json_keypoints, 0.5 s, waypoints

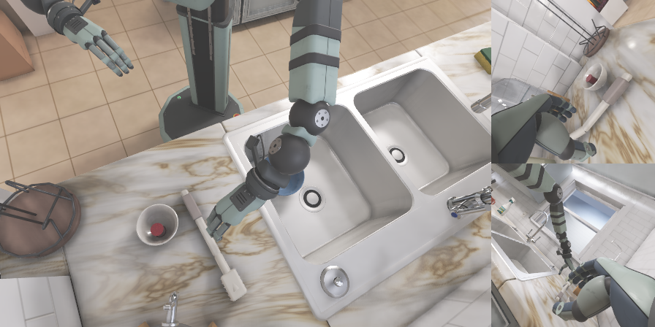R 426 35 1082, 11 63 -77, 39 68 62, 45, tips 13 11 105, 17 68 105, 4 68 106, -10 68 102. L 653 360 997, 23 1 -97, -78 59 -18, 57, tips 12 -5 104, 17 -74 105, 3 -75 105, -11 -75 102. Camera 748 376 1528, -40 -3 -92, -31 95 10
{"right": {"points": [412.5, -41.1, 1173.7, 413.7, 12.5, 1061.5, 438.7, 56.7, 1101.6], "thumb": [12.5, 10.6, 104.5], "index": [17.5, 68.0, 105.4], "middle": [3.7, 67.7, 105.6], "ring": [-10.4, 68.3, 102.0]}, "left": {"points": [625.5, 359.3, 1113.4, 622.8, 382.8, 989.6, 683.5, 337.0, 1003.7], "thumb": [12.4, -4.6, 104.4], "index": [17.4, -74.2, 105.4], "middle": [3.5, -74.7, 104.9], "ring": [-10.5, -74.8, 102.2]}}

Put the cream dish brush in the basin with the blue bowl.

{"right": {"points": [412.5, -41.4, 1173.6, 413.7, 12.2, 1061.5, 438.8, 56.5, 1101.7], "thumb": [13.0, 10.1, 104.4], "index": [17.5, 68.2, 105.4], "middle": [3.8, 67.8, 105.6], "ring": [-10.4, 68.5, 102.1]}, "left": {"points": [639.4, 331.0, 1109.1, 657.4, 361.3, 988.0, 707.4, 304.7, 1006.1], "thumb": [12.3, -4.9, 104.5], "index": [17.3, -73.9, 105.6], "middle": [3.5, -74.9, 105.0], "ring": [-10.5, -75.0, 102.2]}}
